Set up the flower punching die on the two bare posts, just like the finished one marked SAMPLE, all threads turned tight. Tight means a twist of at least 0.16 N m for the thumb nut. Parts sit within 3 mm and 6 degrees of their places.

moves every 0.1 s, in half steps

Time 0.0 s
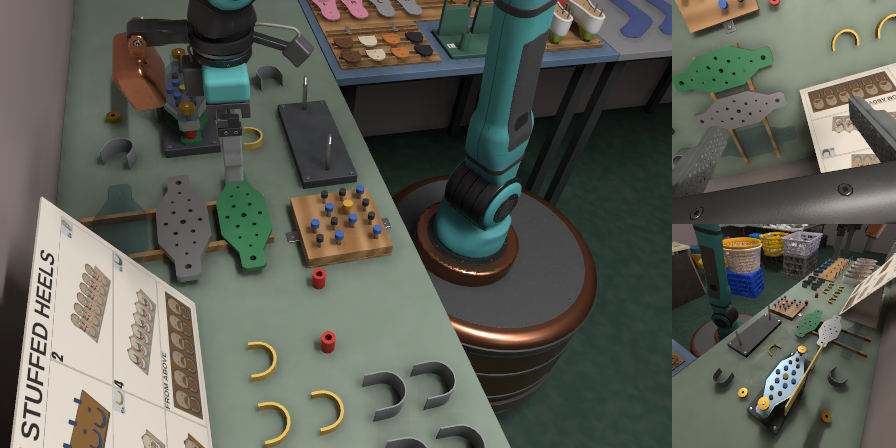C546 R477615389500600500520500402110

R503498503500500500487
R500504516500516503500
R496516535500542506500
R493524553499564508500
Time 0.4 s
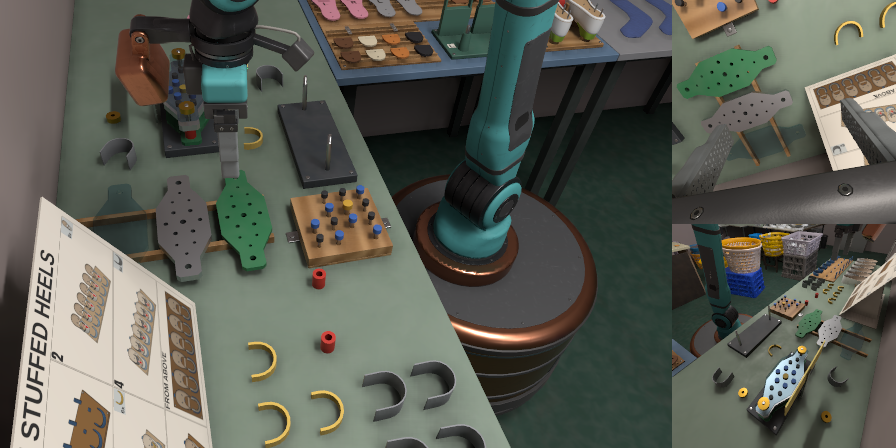C546 R477617392498600500507500400097

R492530565499576511500
R492532570502582511500
R493534572503584513500
R492534570505584512500
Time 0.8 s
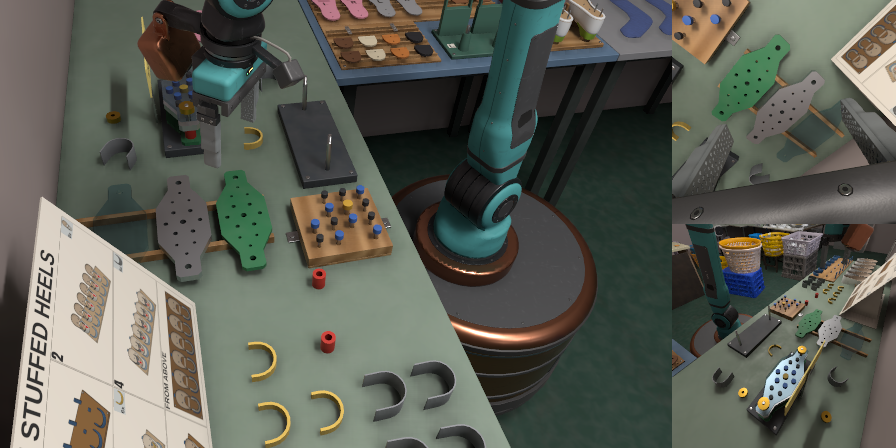C546 R475623403493600503462500408097

R493534572506582510500
R493536572508582509500
R493540572508582509500
R496550572509582508500
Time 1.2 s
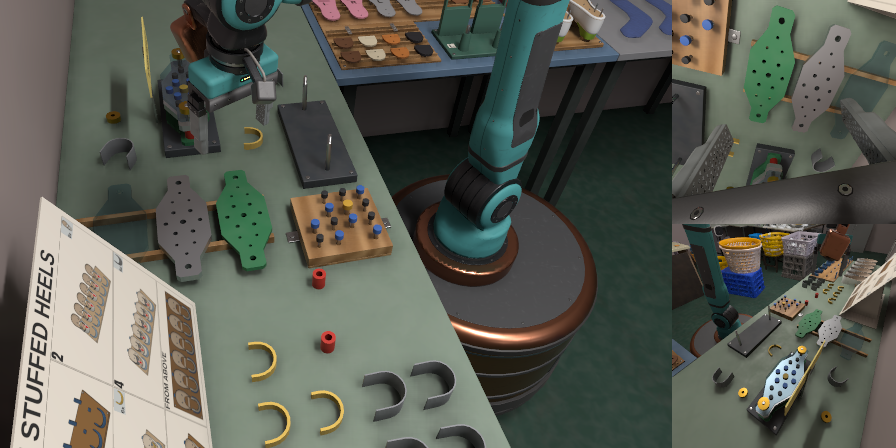C546 R474629414491599511424500435097

R496564572511582506500
R498584562510572505500
R498598547508556503500
R500608531505536503500
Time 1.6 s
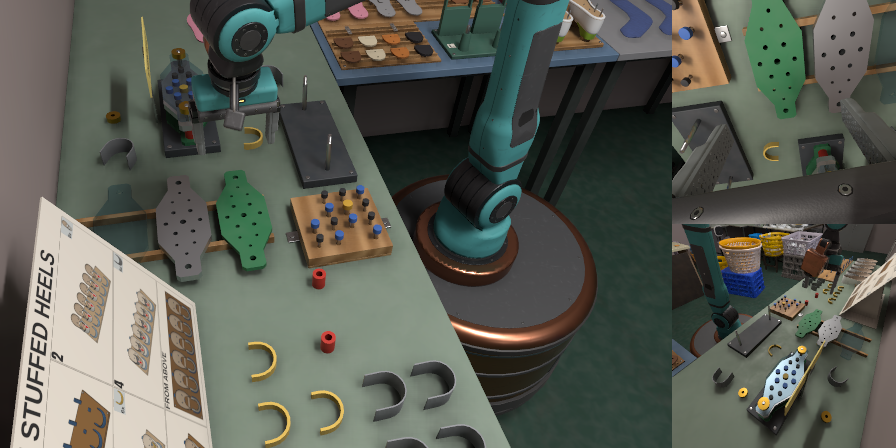C546 R473643424494598519405500469097

R502610517
R502612509
R503610503
R501604502
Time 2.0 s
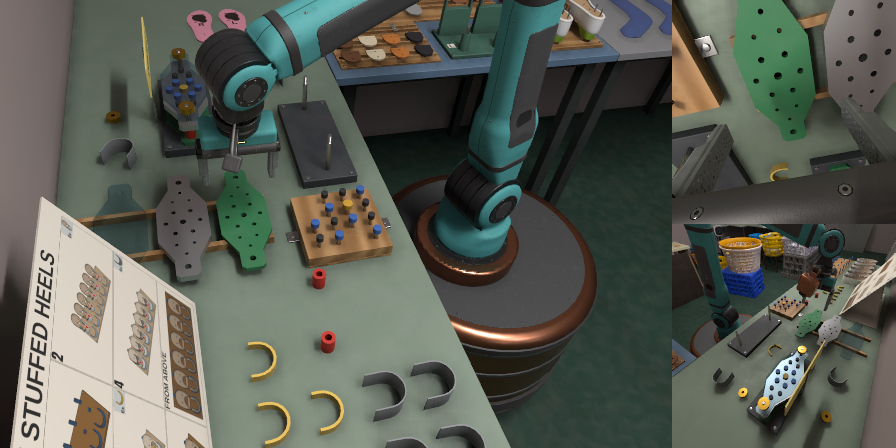C546 R473662425495598520403500474097

R501592502
R501566502
R501536502
hold
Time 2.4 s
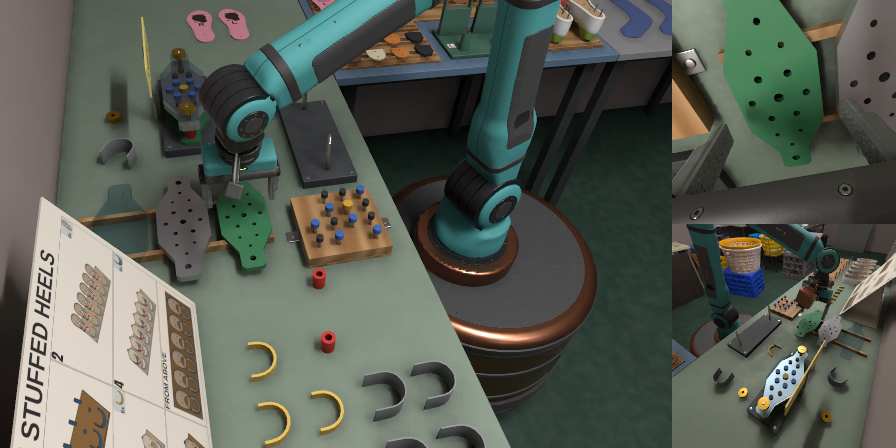C546 R473673425494598520403500474097

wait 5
R503496503
hold
hold
R501496502
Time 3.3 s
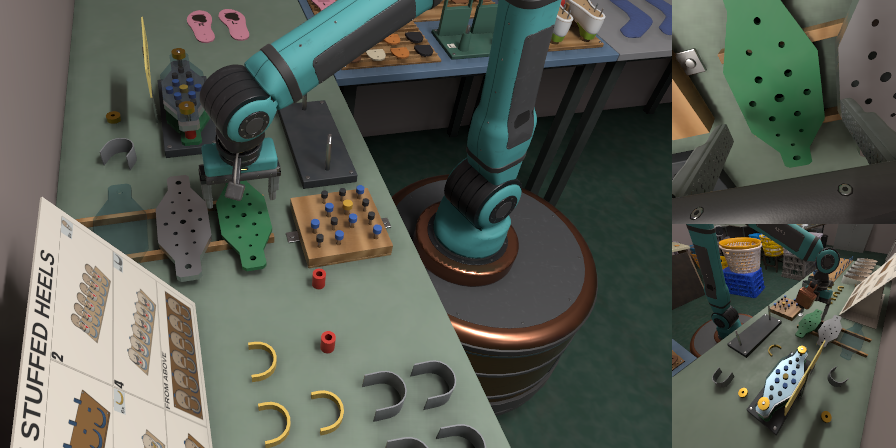C546 R473673425494598520403500474097

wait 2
R503500500
R504522502
R506544500
R504558502
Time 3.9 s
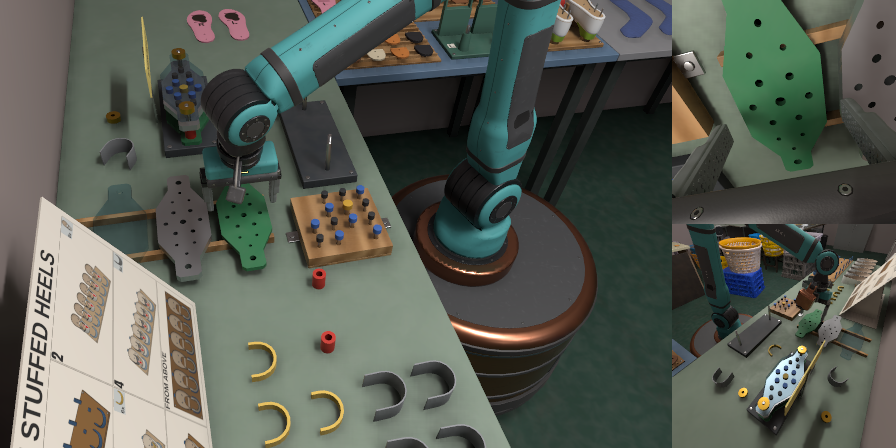C546 R474676425494598520403500474097

R503556500
R501538502
hold
hold
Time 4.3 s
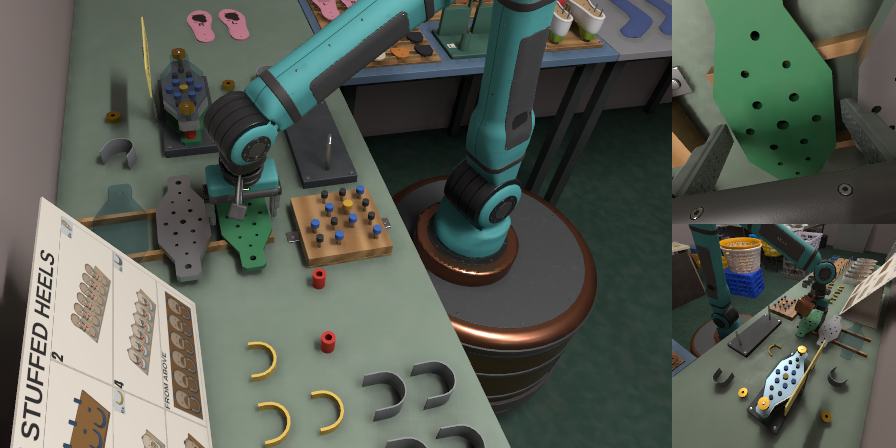C546 R474683425495598520403500474097

hold
hold
R501496502500500500481
hold
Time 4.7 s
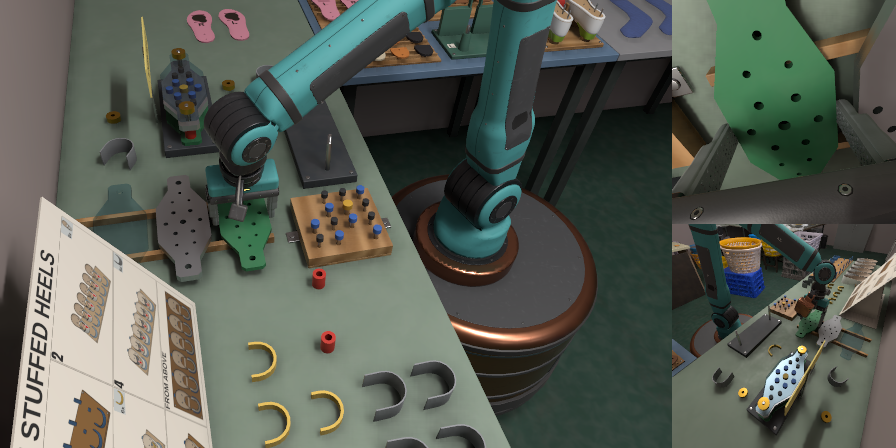C546 R474683425494598520403500474087

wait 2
R501480502
R503448503
R505410509
R511380519
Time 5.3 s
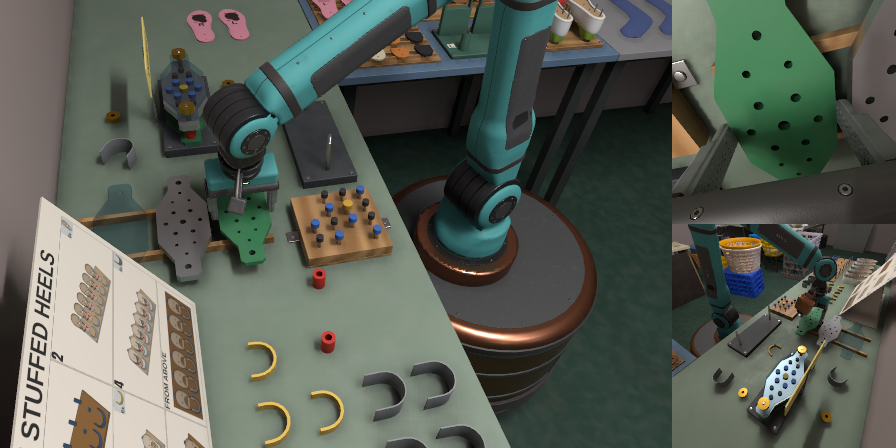C546 R474678426495598520403500474088

R520370536
R531374558
R541394581
R549418600
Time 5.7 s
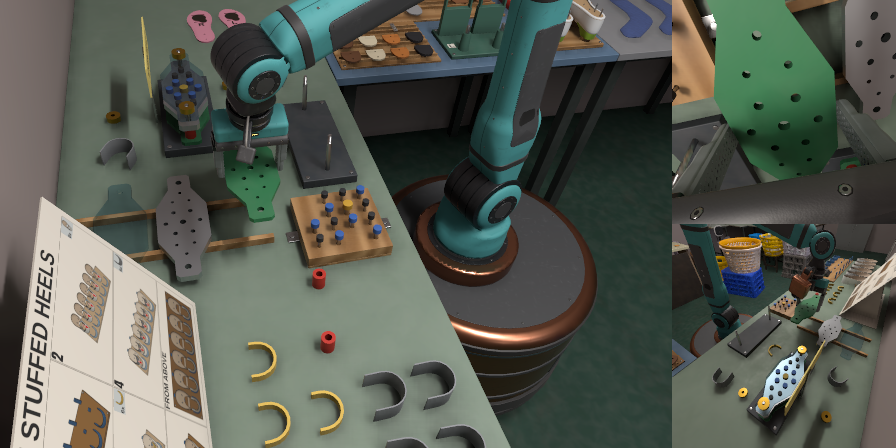C546 R478659433495598520404500474088

R557446612
R560466619
R562480624
R563490625
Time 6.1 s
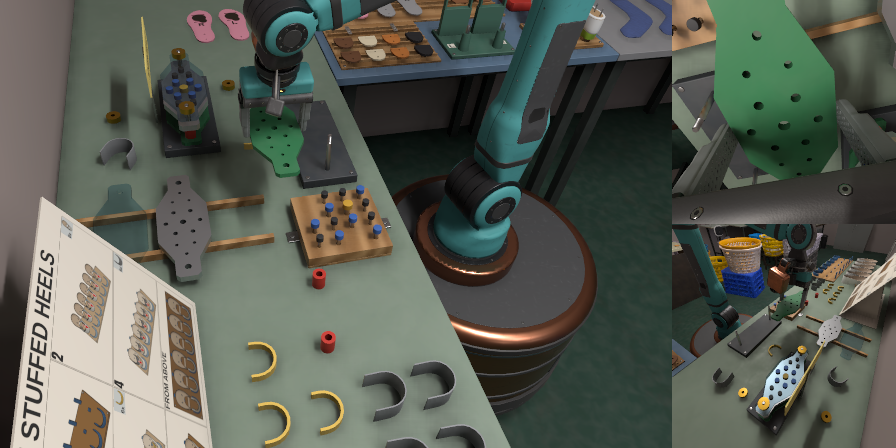C546 R487652452494598519404500474088

R564494627
R566494626
R564496624
R562500621
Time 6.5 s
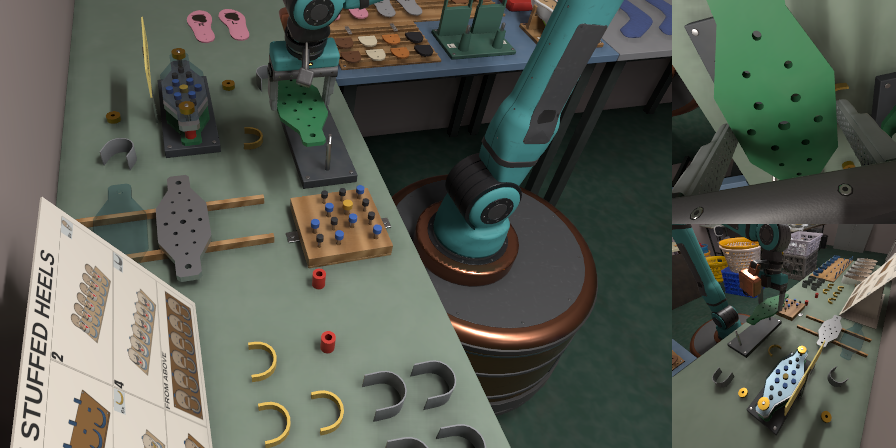C546 R498652472495598519404500474088

R552514600
R535536565
R519540531
R506530510
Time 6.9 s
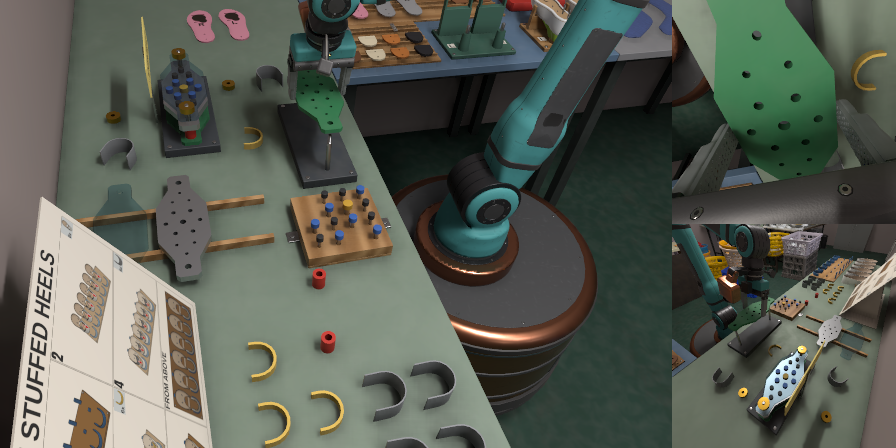C546 R504657485494598519403500474088

hold
hold
hold
R503506500
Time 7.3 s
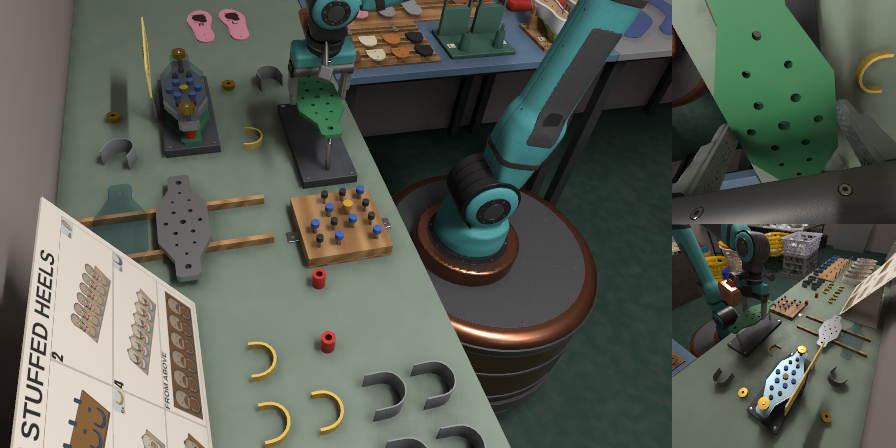C546 R504660485495598520403500474088

R501518502
R501528502
R501534502
R503544500
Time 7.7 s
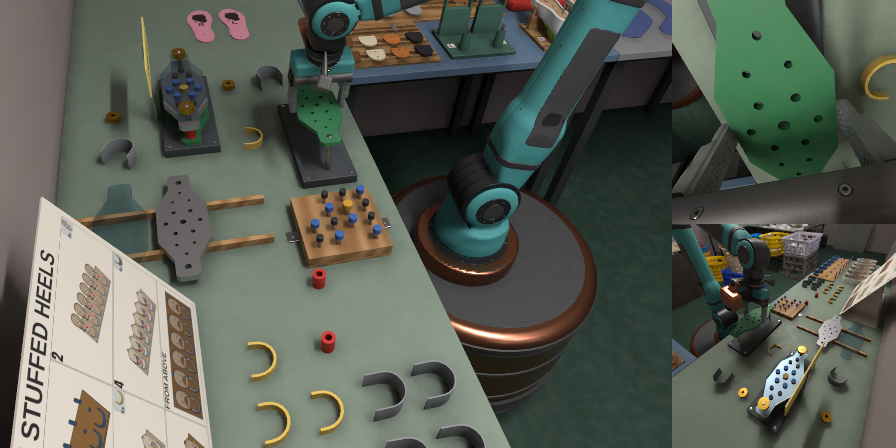C546 R504665486495598520403500474088

R503554500
R503566500
R502574499
R503562500
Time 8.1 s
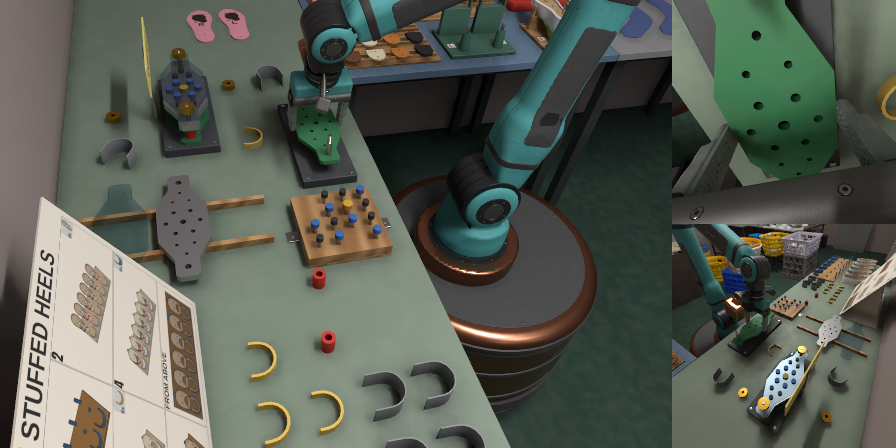C546 R504677485495598520403500474088

R502546499
R502524499
R502508499
hold
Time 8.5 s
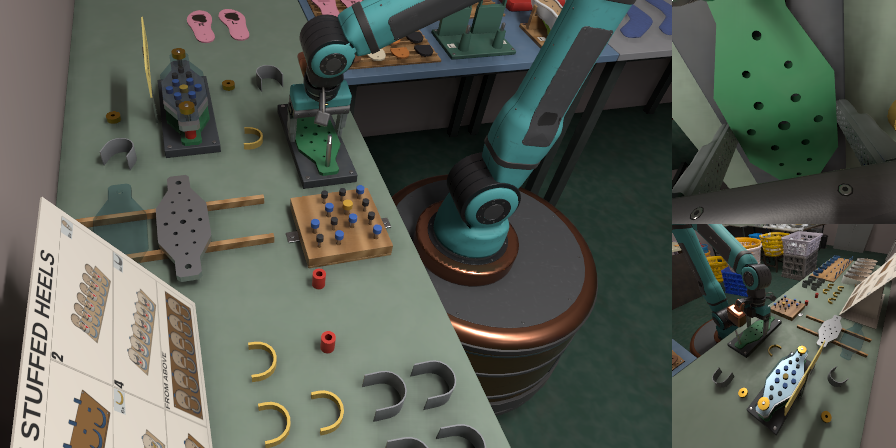C546 R504682485495598520403500474088

hold
hold
R501498502500500500510
R501498502500500500509
hold
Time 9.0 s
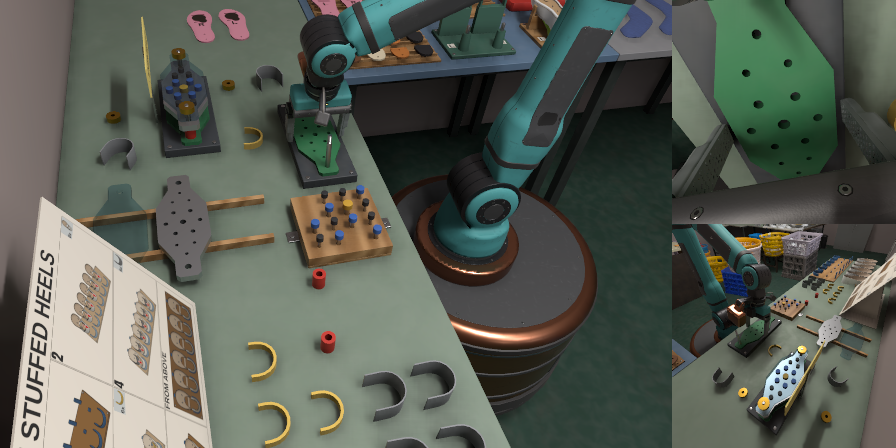C546 R504682485494598520403500474097

hold
R502480499
R503446495
R503416476
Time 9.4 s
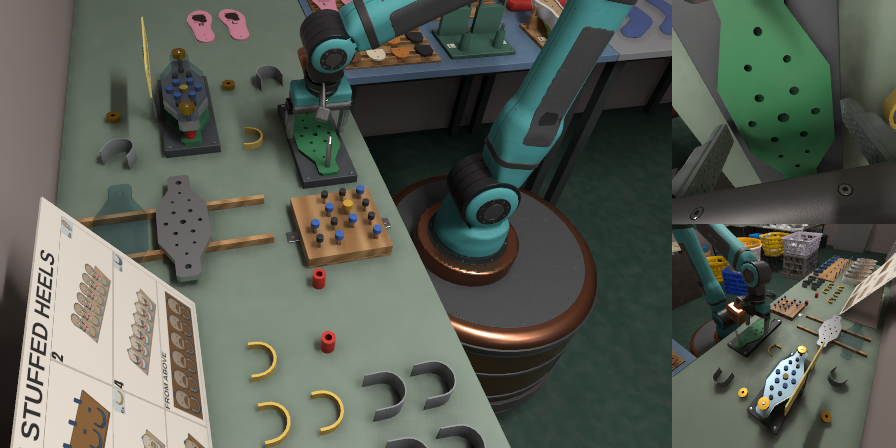C546 R504678485495598520403500474097

R506402445497500500500
R508416411496500498500
R510446380493500498500
R510472362493500498500
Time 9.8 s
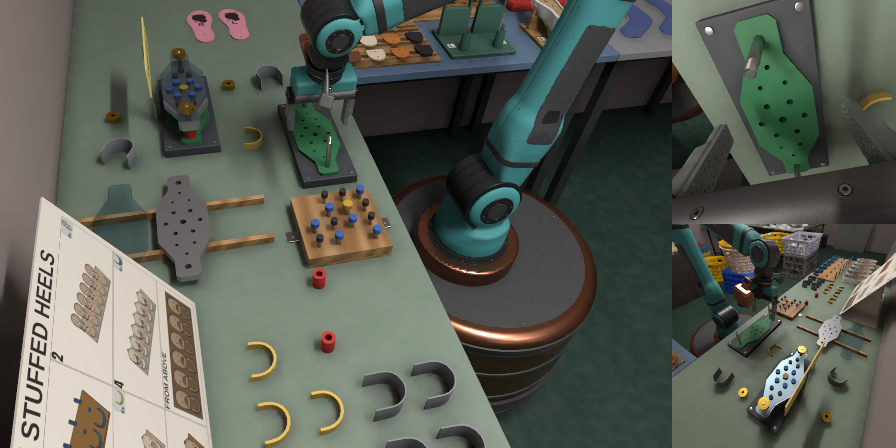C546 R505665471495598518403500474097

R513490352492500497500
R513498349492500497500
R514500348490500498500
R513500349490500498500
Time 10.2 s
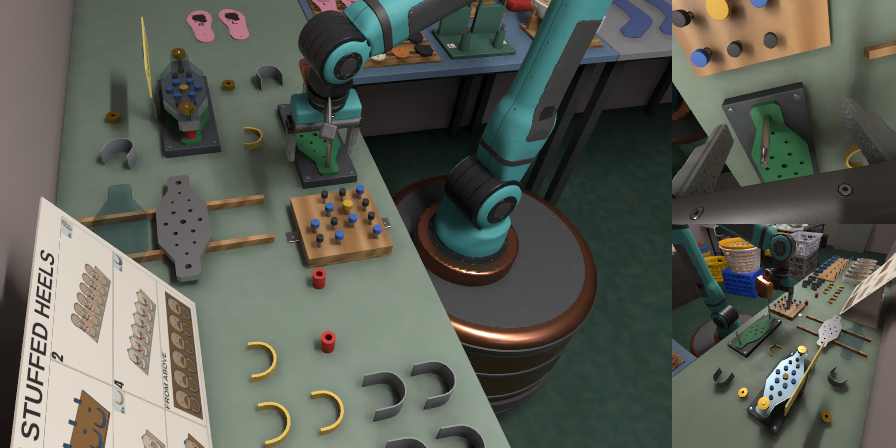C546 R507665446496599515403500474097

R513500349490500498500
R513500349490500498500
R514502348490500498500
R514500348489500496500
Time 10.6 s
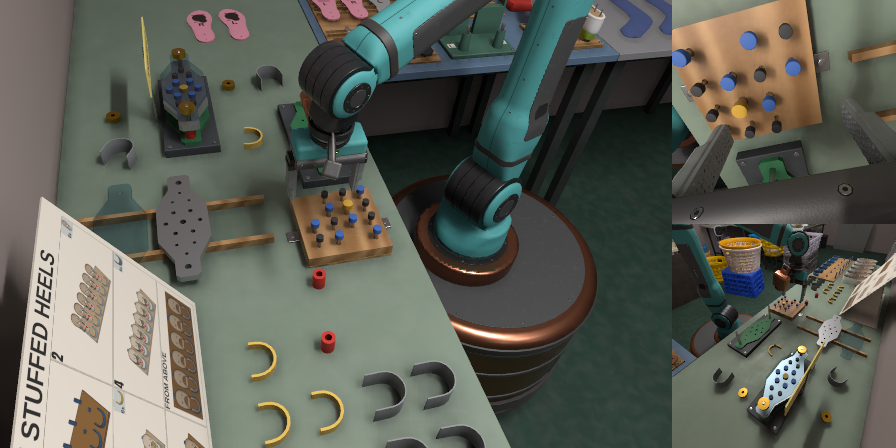C546 R509665422497599511403499474097

R514500348
R512500348492500497500
R512500348492500497500
R513500349490500498500
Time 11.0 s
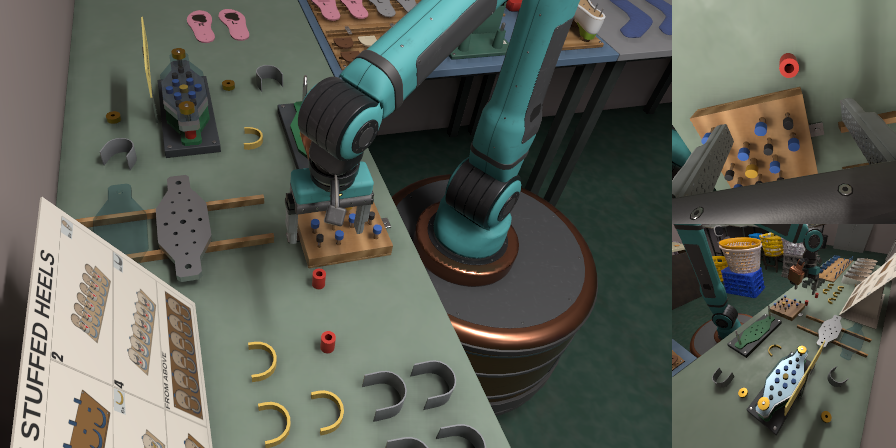C546 R510665397498600507403500474097

R513500349490500498500
R514502351490500498500
R513504352490500498500
R510518373492500497500
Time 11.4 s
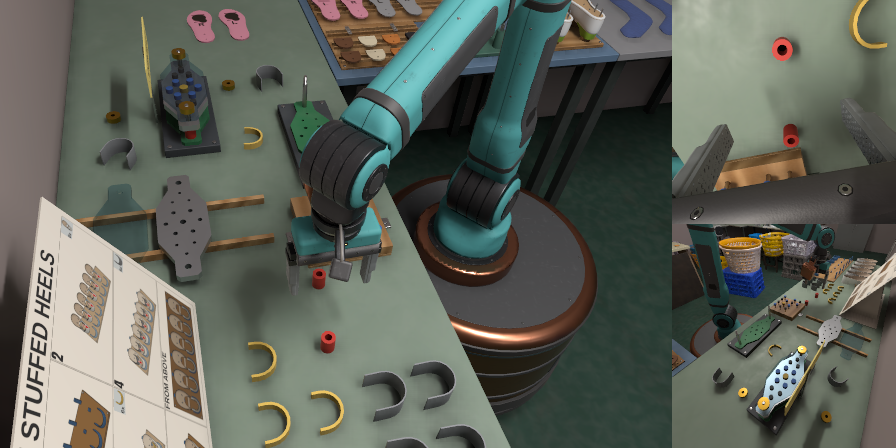C546 R512665373499600503403500474097

R508538408
R505546448
R502534477
R502516493497500500500
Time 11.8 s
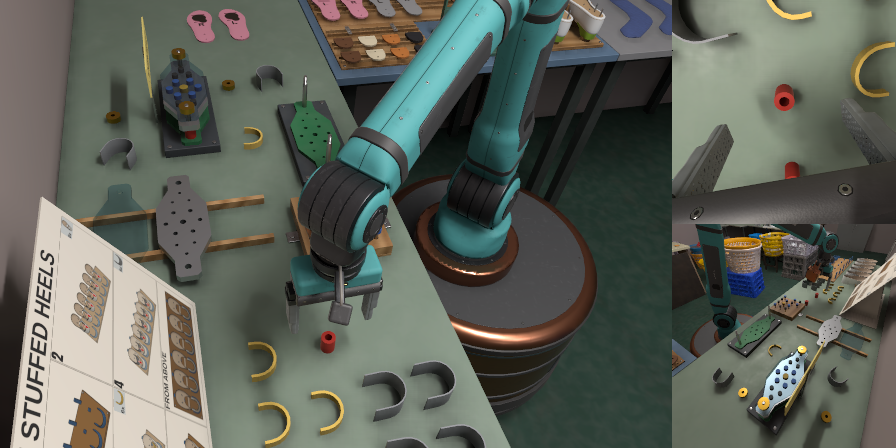C546 R512671363500600501403500474097

hold
hold
hold
R501514502500500500460
R501530502500500500460
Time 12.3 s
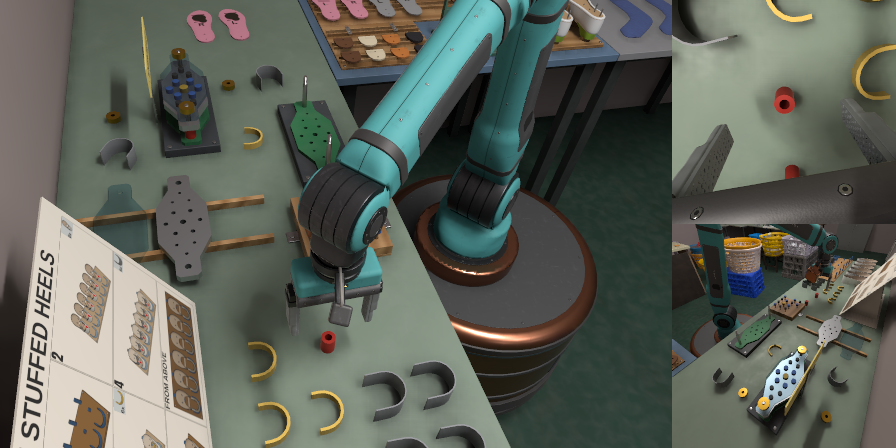C546 R513672363500600500403500474094

R501544502500500500460
R501548502498500501470
R501550502
R501548502
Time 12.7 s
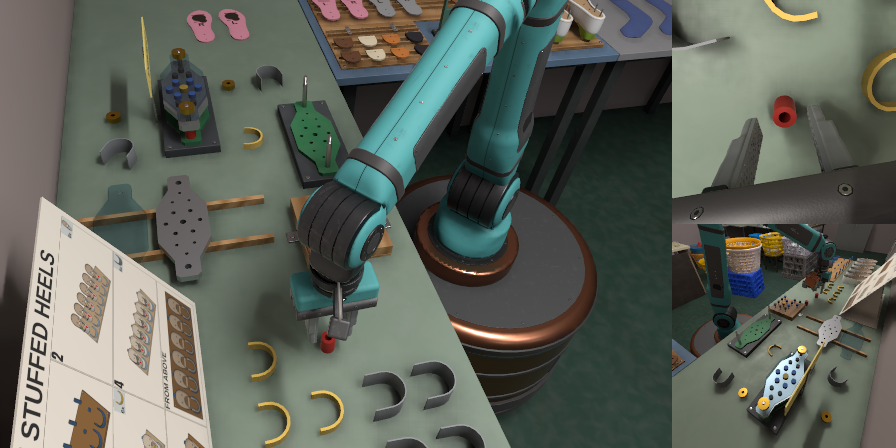C546 R513679363500600500403500474042

R501534502
hold
hold
hold
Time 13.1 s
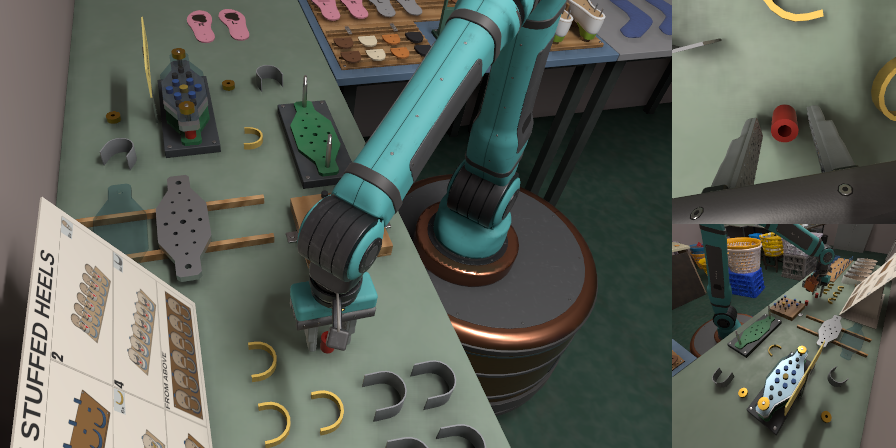C546 R513685363500600500403500474042

R501498502
hold
R501498502500500500473
hold
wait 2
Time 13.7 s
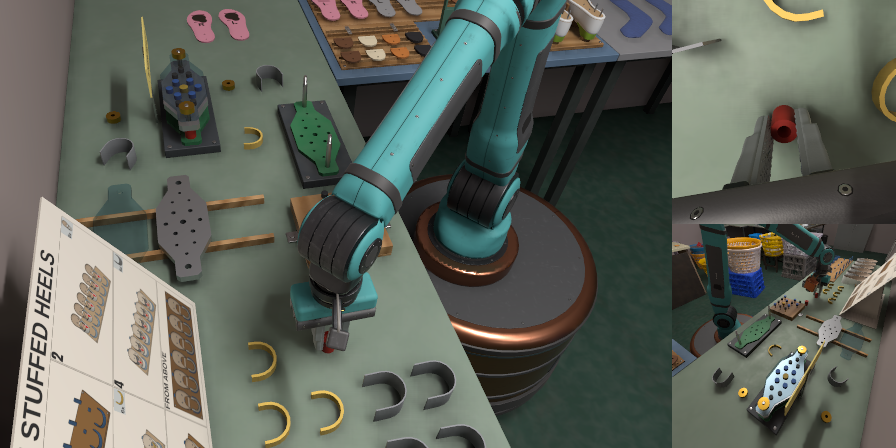C546 R513685363500600500403500474021

hold
R501496502500500500493
R501478504500500500504
R501444504
R502406514
R501380526
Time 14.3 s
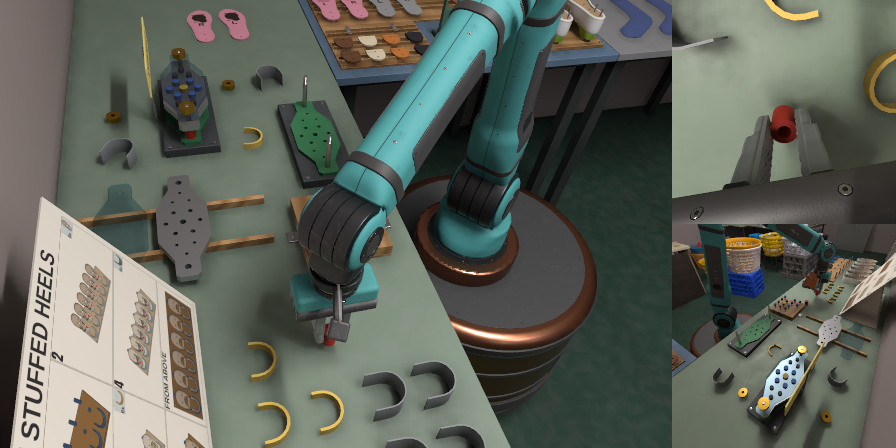C546 R512678364500600500403500474021

R501372547
R499376569
R499394593
R498416615
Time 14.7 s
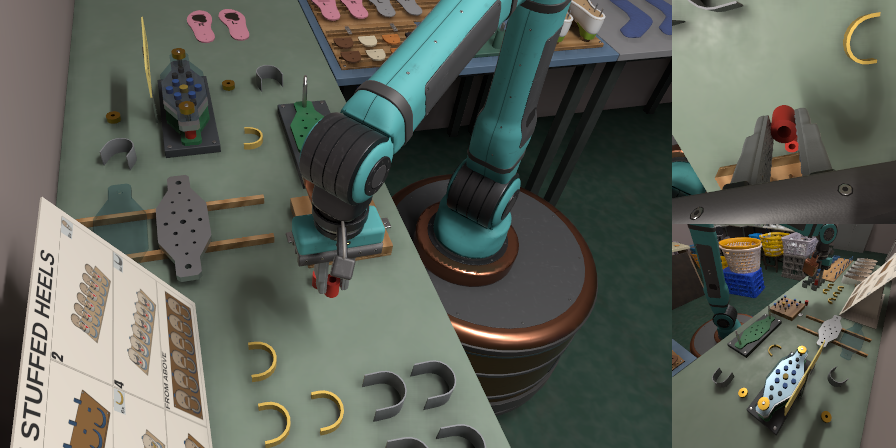C546 R512658373500600500403500474021

R500440632
R499462640
R499478646
R499490649
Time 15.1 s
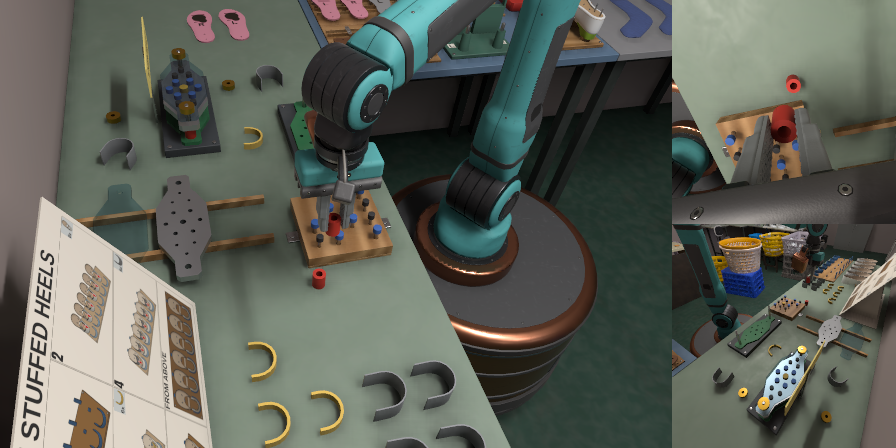C546 R512651395500600499403500474021

R499496649
R499498649
R499500649
R499500649
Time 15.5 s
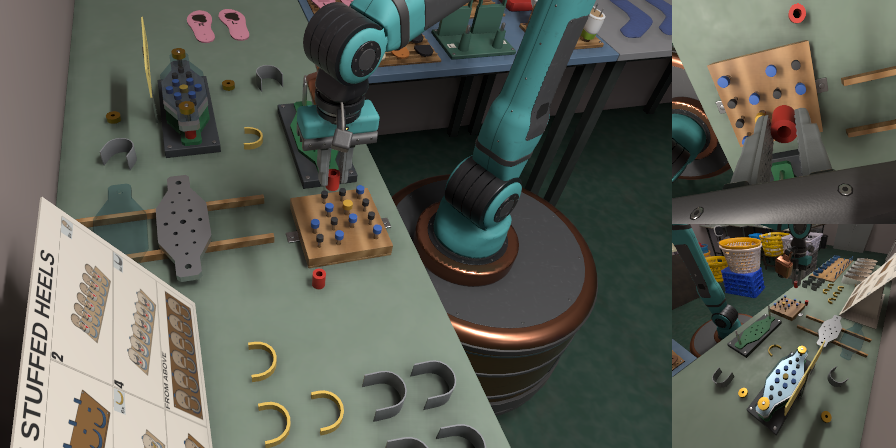C546 R512650419500600499404500474021

R499500649
R497498650
R499500649
R497504647
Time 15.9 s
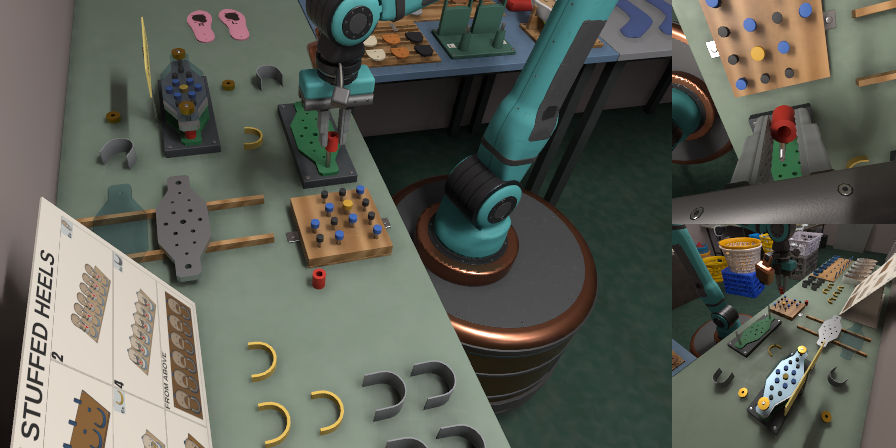C546 R511650443500600499404500474021

R499518625
R499538591
R500546552
hold
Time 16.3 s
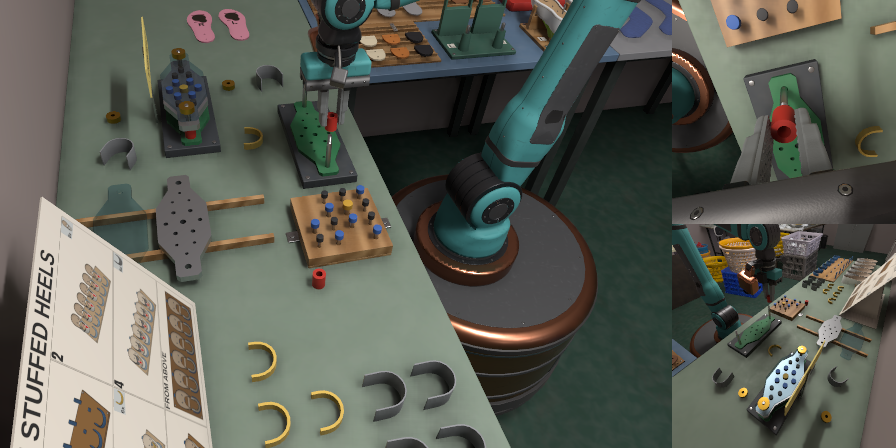C546 R511655460500600499403500474021

hold
hold
R501500502
hold
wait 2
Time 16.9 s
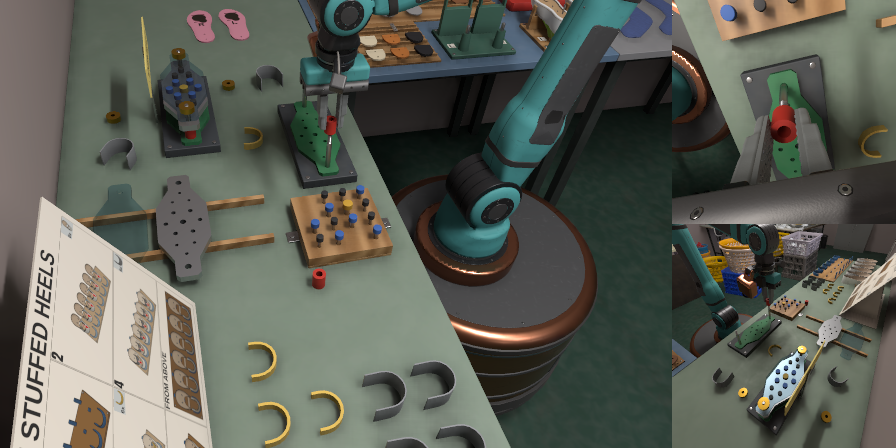C546 R511657461500600500403500474021

R502510499
R502520499
R502532499
R502538499
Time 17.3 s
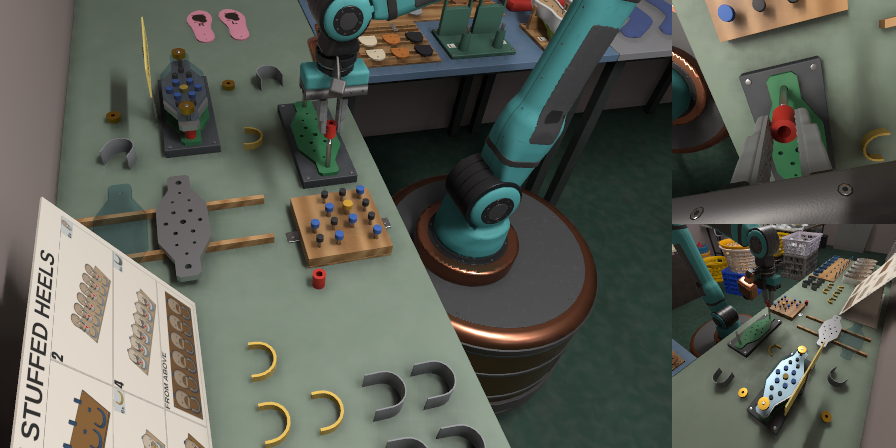C546 R511660461500600500403500474021

R501548502
R501556502
R501564502
R502566499
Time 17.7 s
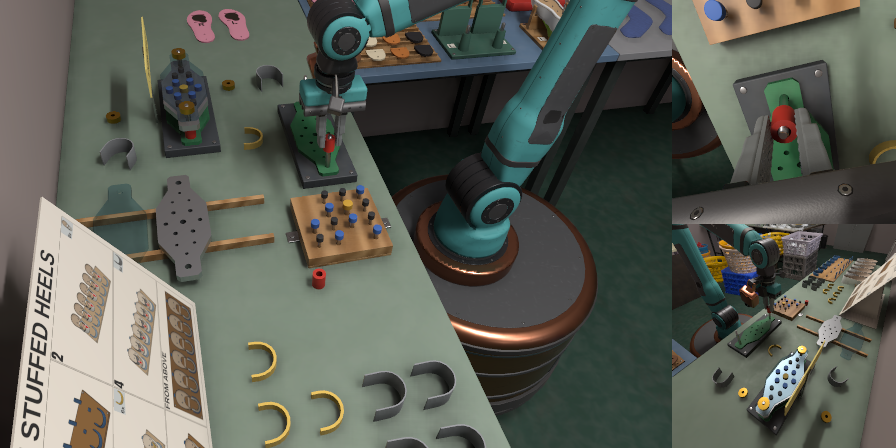C546 R511669461500600500403500474021

R501558502
R501544502
R501524502
hold
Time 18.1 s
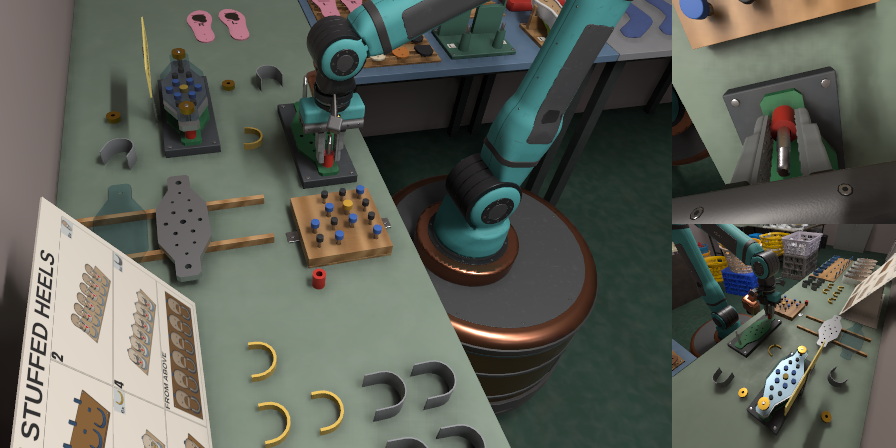C546 R511677461500600500403500474021

hold
hold
R502500499500500500521
hold
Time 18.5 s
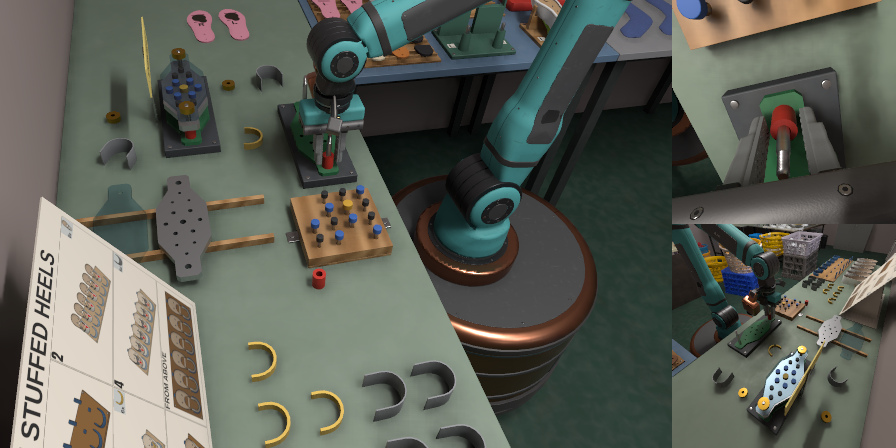C546 R511678461500600500403500474039

hold
R501498502
R501492502
R501466502
R502434499
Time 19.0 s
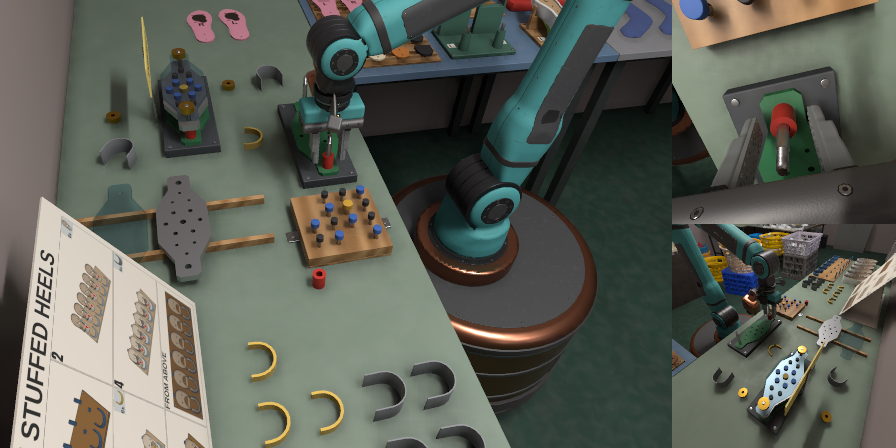C546 R511675461500600500403500474042

R502402490
R501392473
R499416438
R497452402
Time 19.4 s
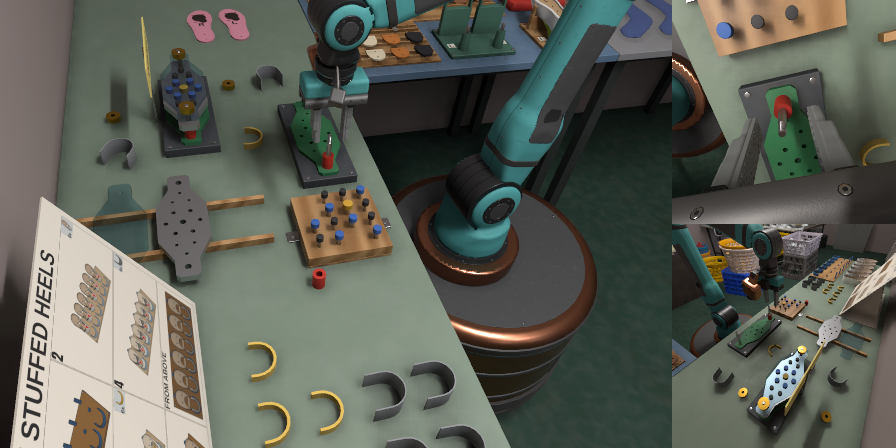C546 R511660455500600500403500474042

R497480376
R497494365
R499498361
R499500361
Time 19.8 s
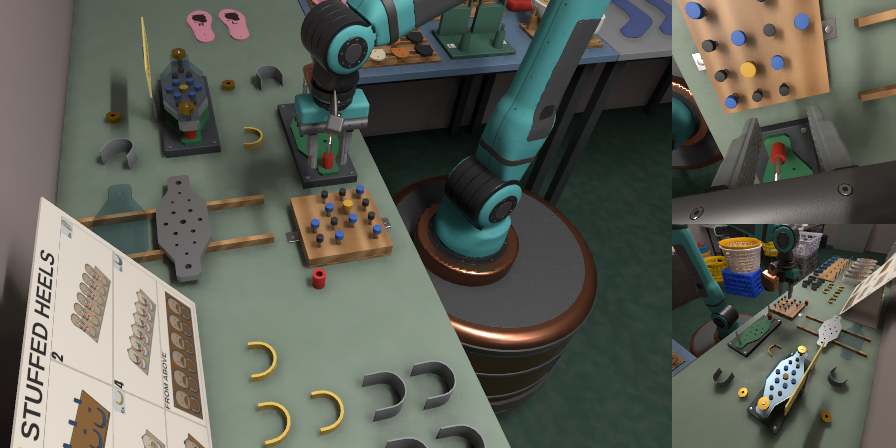C546 R510659433500600501403500474042

R498500359
R498500359
R498500359
R498506362
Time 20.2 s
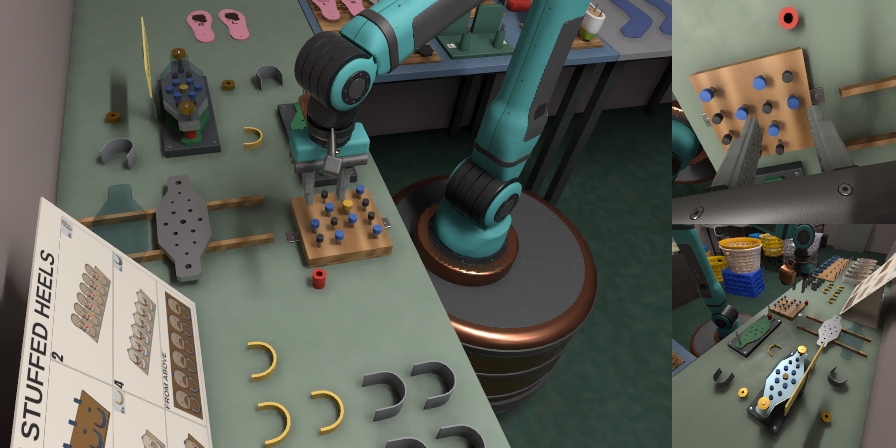C546 R509659411500600501403500474042

R498526375
R498550393
R500566429
R502570459
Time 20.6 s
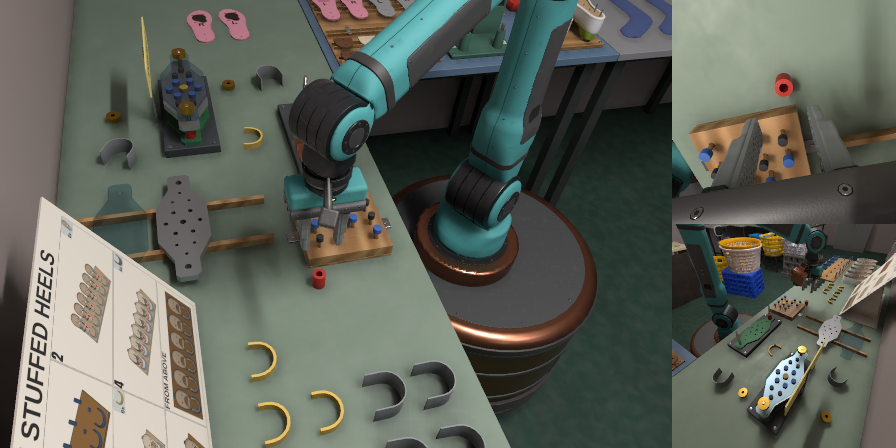C546 R508667394500600501403500474042

R503552485
hold
hold
hold
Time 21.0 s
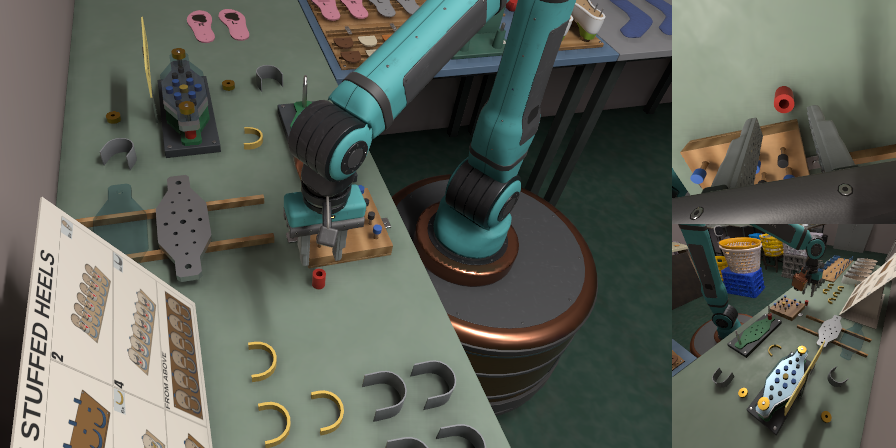C546 R508672393500600500403500474042

hold
hold
R501516502
R501536502
R501550502
